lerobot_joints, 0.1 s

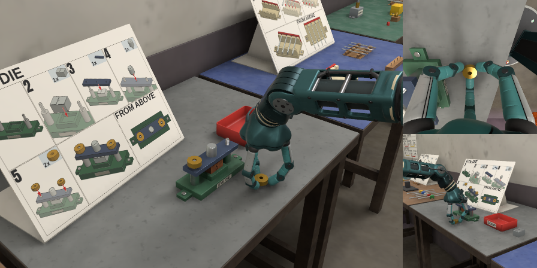R joints -17 -7 84 -28 -45 -134, 377 51 15, 0 0 -100, -97 25 0, 28, tips 0 -23 151, 19 11 152, -19 11 152. Torso joints 828. Base. Camera -129 558 549, 70 -49 -52, -57 -82 0
{"j1.pos": -16.6, "j2.pos": -7.1, "j3.pos": 84.1, "j4.pos": -27.8, "j5.pos": -44.9, "j6.pos": -134.5, "grip.pos": 19, "thumb_x.pos": 0.0, "thumb_y.pos": -22.6, "thumb_z.pos": 151.4, "index_x.pos": 18.7, "index_y.pos": 10.8, "index_z.pos": 151.7, "middle_x.pos": -19.1, "middle_y.pos": 11.0, "middle_z.pos": 151.8, "t1.pos": 828.3, "forward.pos": 0.0, "left.pos": 0.0, "turn_left.pos": 0.0}

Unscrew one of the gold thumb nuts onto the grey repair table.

{"j1.pos": -16.6, "j2.pos": -7.6, "j3.pos": 85.9, "j4.pos": -27.2, "j5.pos": -46.1, "j6.pos": -135.3, "grip.pos": 27, "thumb_x.pos": 0.0, "thumb_y.pos": -29.6, "thumb_z.pos": 151.4, "index_x.pos": 25.7, "index_y.pos": 14.8, "index_z.pos": 151.7, "middle_x.pos": -26.1, "middle_y.pos": 15.0, "middle_z.pos": 151.8, "t1.pos": 828.3, "forward.pos": 0.1, "left.pos": 0.0, "turn_left.pos": 0.0}
